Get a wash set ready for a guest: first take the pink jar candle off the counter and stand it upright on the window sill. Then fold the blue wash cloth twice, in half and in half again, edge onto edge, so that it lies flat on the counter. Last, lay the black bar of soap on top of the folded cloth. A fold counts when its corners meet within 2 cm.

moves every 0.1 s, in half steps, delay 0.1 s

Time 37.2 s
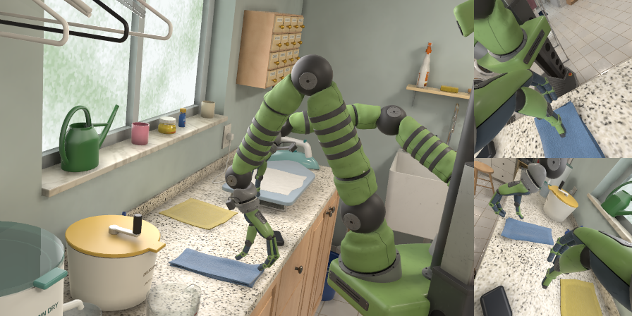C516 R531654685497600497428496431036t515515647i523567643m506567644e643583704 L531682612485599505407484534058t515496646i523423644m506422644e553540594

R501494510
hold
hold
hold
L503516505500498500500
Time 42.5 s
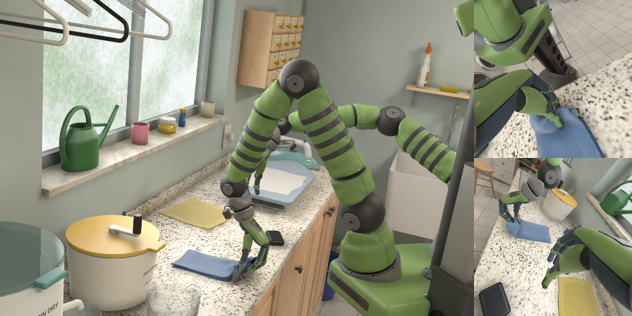C516 R531654687497600498428497431036t515515647i523567643m506567644e642584704 L528687615485599504406484529012t515483647i525457643m506456644e548544600

L444446512
L435462515500502500500
L431488514i496515492
L429510514500504502500e457530530
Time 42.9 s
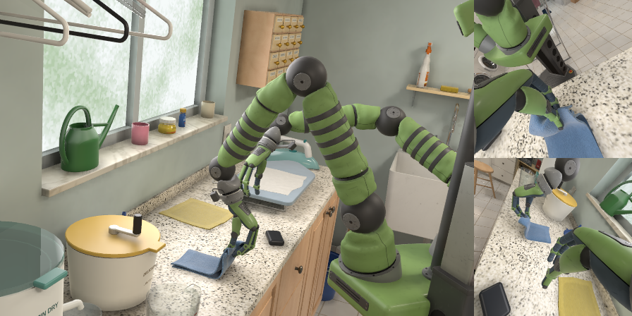C516 R531654687497600498428496431036t515515647i523567643m506567644e642584704 L518677617485599505406485530011t514483647i522457644m507457645e550542598

L431530514i498516492e444540524
L435538515e439546515
L446542512e444544512
L458538510e452540509
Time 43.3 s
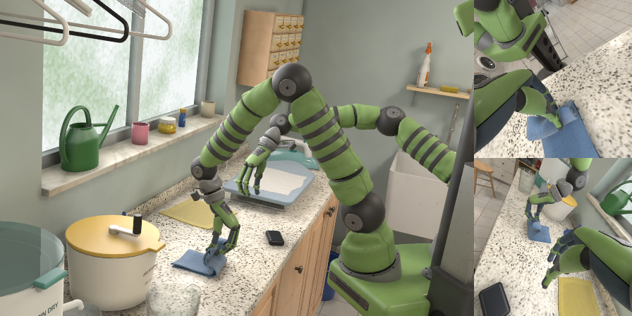C516 R531654687497600498428496431036t515515647i523567643m506567644e642584704 L503682621485599504406485532011t513484647i517457644m506457645e539550603

L471530506502502502500
L481520503
L492512501
L498504502
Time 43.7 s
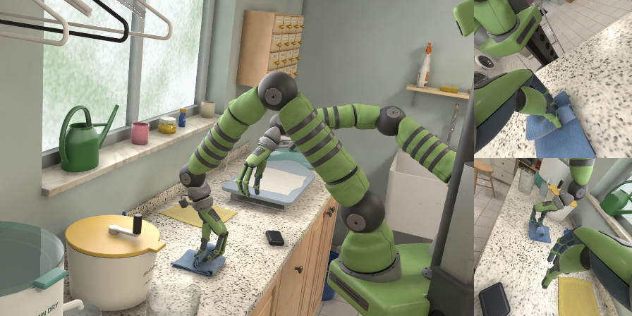C516 R531654687497600498428496431036t515515647i523567643m506567644e643584704 L497688622485599505407484532011t513484647i517457644m506457645e534554604

L500500500
hold
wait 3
L500494500
L496490501
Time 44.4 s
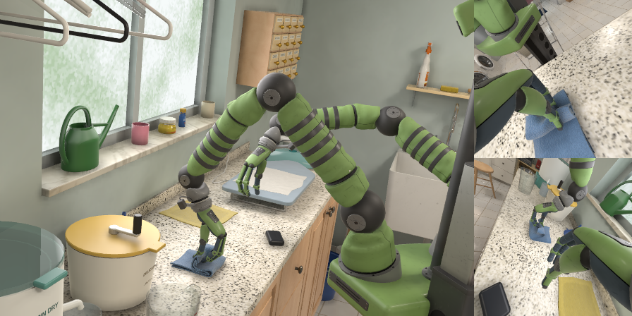C516 R531654687497600498428497431036t515515647i523567643m506567644e642584704 L497688622485599505407484532011t513484647i517457644m506457645e534555604

L492494503
L490502502
L494506501
hold
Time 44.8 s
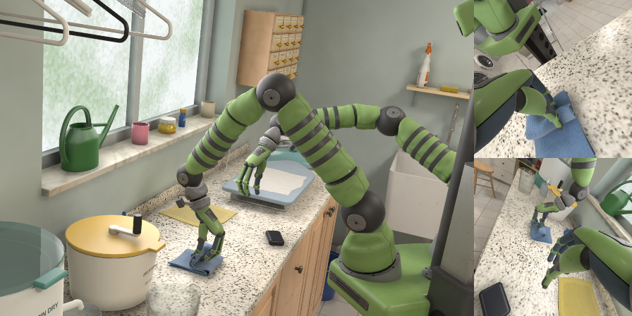C516 R531654687497600498428496431036t515515647i523567643m506567644e642584704 L495688623485599505407484532011t513484647i517457644m506457645e533556605

hold
hold
L502486500
L502474500
L500466500
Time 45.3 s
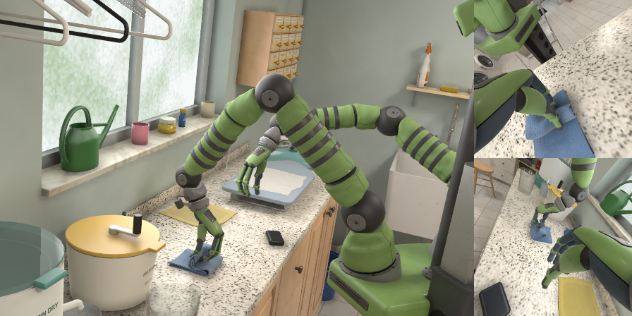C516 R531654687497600498428497431036t515515647i523567643m506567644e643584704 L495687623485599505407484532011t513484647i517457644m506457645e534555604

L496474501
L490494502500500500500
L487516504
L492526503e477524505
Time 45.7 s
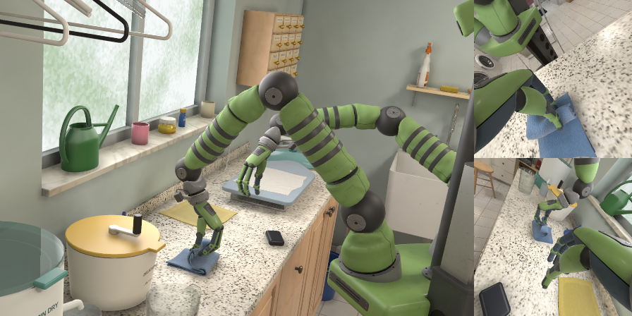C516 R531654687497600498428496431036t515515647i523567643m506567644e643584704 L493684623485599505407484532011t513484647i517457644m506457645e534554604

L498524502
L500514498
hold
hold
